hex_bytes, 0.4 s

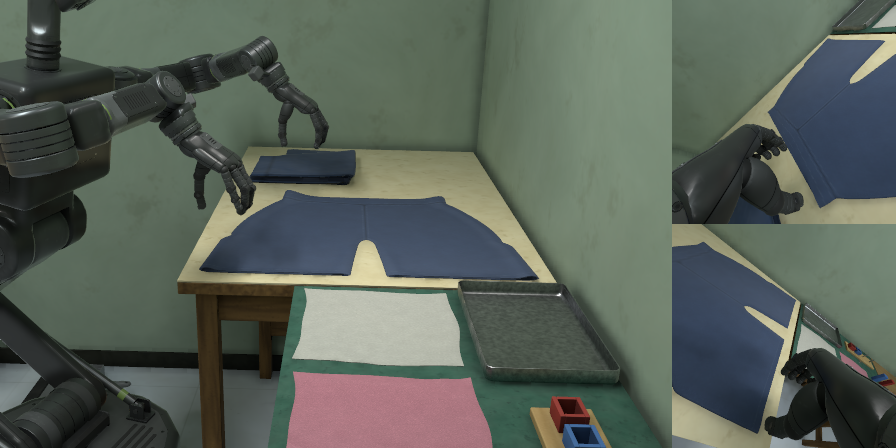R -201 432 1311, 0 100 0, 99 0 -14, 64, tips 15 9 125, 21 87 126, 4 88 125, -12 88 122, -27 90 109. L -75 412 1731, -1 100 0, -99 -1 14, 63, tips 15 -9 125, 21 -87 126, 4 -87 125, -12 -88 122, -27 -90 109. Base. Camera 559, 1 34 94, 100 -2 0

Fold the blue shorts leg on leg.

7F0870A5A8057E87074F48008008008008008008008008008008008008008008007E7790AFC81A8007064ED800800800800800800800800800800800800800800800800800800
